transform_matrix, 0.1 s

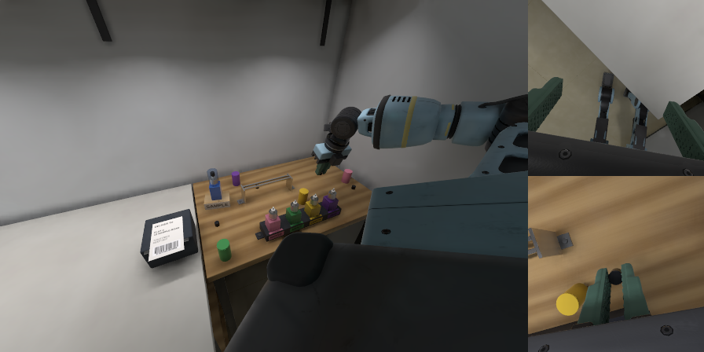R 302 -652 105, 23 -20 -95, -64 -77 0, 14. L 442 134 272, 0 0 -100, 0 -100 0, 110. Head -57 34. Camera 183 -74 460, 45 -69 -57, -84 -54 0
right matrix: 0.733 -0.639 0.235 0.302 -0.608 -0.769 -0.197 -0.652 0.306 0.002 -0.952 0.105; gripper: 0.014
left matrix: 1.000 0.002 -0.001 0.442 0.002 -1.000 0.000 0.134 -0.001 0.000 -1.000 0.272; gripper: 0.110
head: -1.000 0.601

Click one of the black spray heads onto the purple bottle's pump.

right matrix: 0.759 -0.605 0.238 0.270 -0.578 -0.796 -0.180 -0.614 0.299 -0.001 -0.954 0.123; gripper: 0.000
left matrix: 1.000 0.003 0.000 0.442 0.003 -1.000 -0.001 0.134 0.000 0.001 -1.000 0.272
head: -0.999 0.601
